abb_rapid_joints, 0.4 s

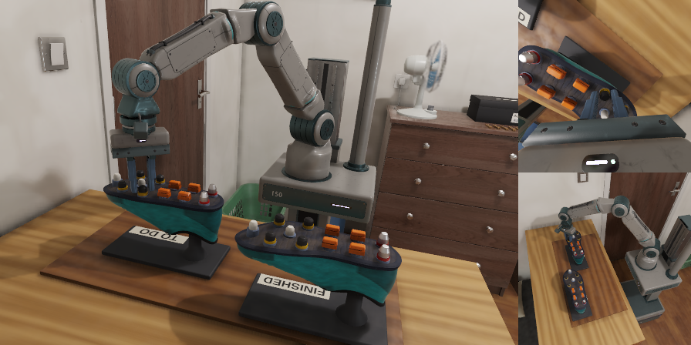R joints 28 36 2 79 -1 65 -69, 584 -262 1012, -1 0 -100, 68 -73 -1, 24. Torso joints 516. Base. Camera 1203 183 1334, -89 -27 -36, -31 95 6
MoveAbsJ [27.8,36.2,1.9,79.2,-1.4,65.0,-68.6], vmax, fine, tool0;
g_MoveTo 24.2;
Set_torso [516.5];
Set_base [0.0,0.0,0.0];

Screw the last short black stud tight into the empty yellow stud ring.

MoveAbsJ [36.1,36.5,14.7,79.9,-9.6,64.9,-118.9], vmax, fine, tool0;
Set_base [-0.1,0.0,0.0];
